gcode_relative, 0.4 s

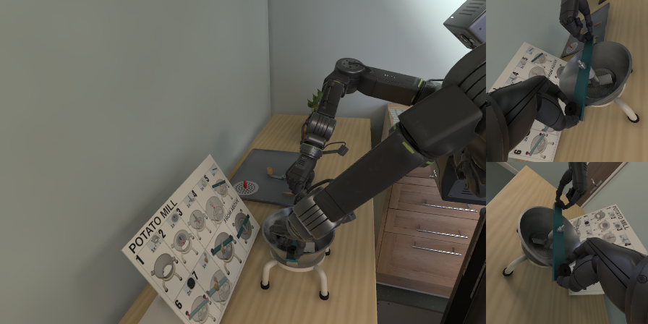R 451 124 994, 0 -2 -100, 44 90 -2, 10, tips 11 23 104, 13 56 105, 5 36 56, -9 34 51, -18 33 46. L 440 335 994, 1 -1 -100, -71 70 -1, 13, tips 13 -20 104, 13 -54 105, 5 -37 57, -8 -34 51, -17 -33 47. Base. Camera 340 841 1498, 33 -82 -47, -94 -33 -7

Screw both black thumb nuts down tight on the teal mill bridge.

T1 G91 G1 X0.3 Y-0.3 Z0.5 A0.2 B-0.4 C-25.4 S0.0
T1 M100 (index) 0.3 -1.2 -0.7
T1 M100 (middle) 0.1 0.6 -2.7
T1 M100 (ring) 0.1 0.4 -2.8
T1 M100 (little) -0.5 0.5 -2.5
T2 G91 G1 X-0.3 Y1.6 Z-0.5 A0.0 B0.3 C-25.3 S0.0
T2 M100 (index) -0.5 -1.4 1.2
T2 M100 (middle) 0.1 -0.1 -1.6
T2 M100 (ring) -0.4 0.1 -2.0
T2 M100 (little) -0.5 -0.1 -2.1
